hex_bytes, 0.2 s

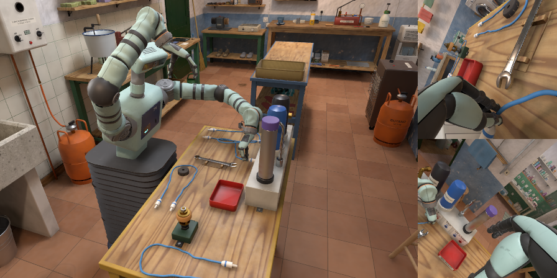R -101 316 1005, 0 100 0, 95 0 -30, 81, tips 13 -10 103, 18 89 104, 3 90 105. L 156 755 1106, 19 97 -14, 59 0 81, 0, tips 15 -29 106, 22 -44 106, 6 -40 106. Base. Camera 1662, -1 50 86, 100 2 0

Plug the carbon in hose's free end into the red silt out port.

8008008008008008000008008008008008008008008008007BE81980E800800800FFF81279A7B37ED8347DD80182D7DF7FC800801
